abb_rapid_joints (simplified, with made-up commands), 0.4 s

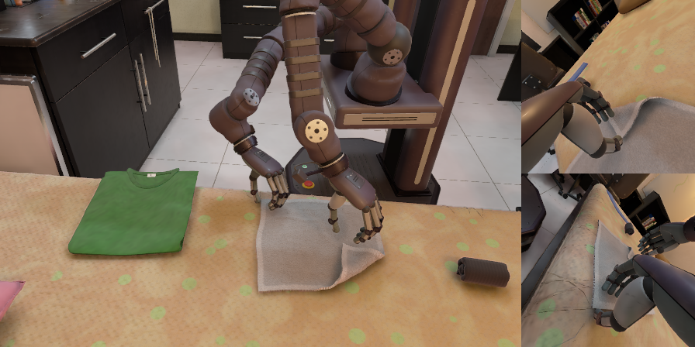R joints -39 102 49 34 -23 65 -102, 396 440 18, 2 24 -97, -89 45 9, 36, tips 15 16 140, 21 67 141, 4 67 141, -12 68 136, -27 71 121. L joints -1 43 -61 126 -39 24 137, 223 618 73, -2 1 -100, 81 -58 -2, 36, tips 15 -16 140, 21 -67 141, 4 -67 141, -12 -68 136, -27 -71 121. Torso joints 268. Camera 434 1229 690, -2 -80 -59, -100 3 0
T_ROB_R: MoveAbsJ [-38.5,102.4,48.7,33.6,-23.0,64.6,-101.8], v10, fine, tool0;
T_ROB_R: g_MoveTo 36.1;
T_ROB_R: Set_thumb [15.0,16.1,139.7];
T_ROB_R: Set_index [21.0,67.2,140.7];
T_ROB_R: Set_middle [4.1,67.2,140.6];
T_ROB_R: Set_ring [-12.5,68.2,136.0];
T_ROB_R: Set_little [-27.3,71.3,121.1];
T_ROB_L: MoveAbsJ [-0.7,42.8,-60.7,126.3,-39.1,24.1,137.1], v10, fine, tool0;
T_ROB_L: g_MoveTo 35.8;
T_ROB_L: Set_thumb [15.2,-16.4,139.7];
T_ROB_L: Set_index [21.0,-67.3,140.6];
T_ROB_L: Set_middle [4.1,-67.2,140.5];
T_ROB_L: Set_ring [-12.5,-68.2,136.0];
T_ROB_L: Set_little [-27.3,-71.0,120.7];
Set_torso [268.5];

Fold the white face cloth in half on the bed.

T_ROB_R: MoveAbsJ [-38.5,102.5,48.7,33.5,-23.0,64.6,-101.9], v10, fine, tool0;
T_ROB_R: Set_thumb [15.1,16.4,139.7];
T_ROB_R: Set_index [20.9,67.0,140.7];
T_ROB_R: Set_middle [4.1,67.4,140.6];
T_ROB_R: Set_ring [-12.5,68.1,136.0];
T_ROB_R: Set_little [-27.4,71.2,121.0];
T_ROB_L: MoveAbsJ [-1.8,43.5,-62.6,128.6,-41.0,21.2,138.0], v30, fine, tool0;
T_ROB_L: g_MoveTo 36.2;
T_ROB_L: Set_thumb [15.2,-16.3,139.7];
T_ROB_L: Set_index [20.9,-67.1,140.7];
T_ROB_L: Set_middle [4.1,-67.4,140.6];
T_ROB_L: Set_little [-27.3,-70.6,120.7];
